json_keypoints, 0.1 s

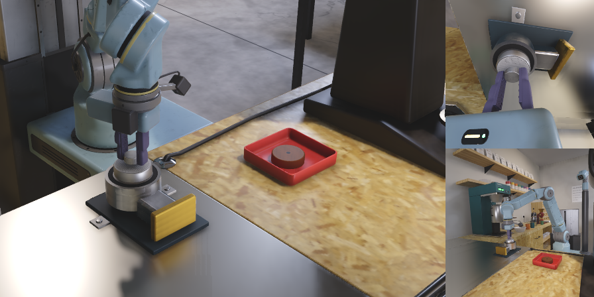R 488 -256 1018, 0 0 -100, 95 32 0, 23. Camera 1244 -851 1597, -60 62 -51, 70 71 3
{"arm": {"points": [488.4, -256.2, 1138.4, 467.7, -262.8, 1018.4, 508.6, -249.3, 1018.4]}}

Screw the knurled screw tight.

{"arm": {"points": [489.8, -262.7, 1137.4, 472.2, -259.8, 1017.6, 505.1, -265.6, 1017.2]}}
